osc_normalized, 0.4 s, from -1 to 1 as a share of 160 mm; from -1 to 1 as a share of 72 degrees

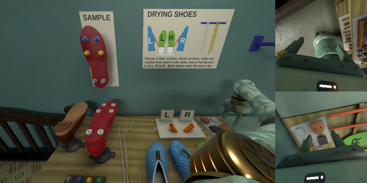R 17 -790 845, 0 2 -100, -63 78 2, 64. L 313 177 724, 0 0 -100, 0 -100 0, 110. Base. Head -55 25. Camera 181 -76 1267, 52 -74 -42, -82 -57 0

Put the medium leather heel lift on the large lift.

[-0.027, -0.058, -0.159, 0.000, 0.000, 0.000, -0.17, 0.000, 0.000, 0.000, 0.000, 0.000, 0.000, -1.00, 0.000, 0.000, 0.000, 0.000, 0.000]
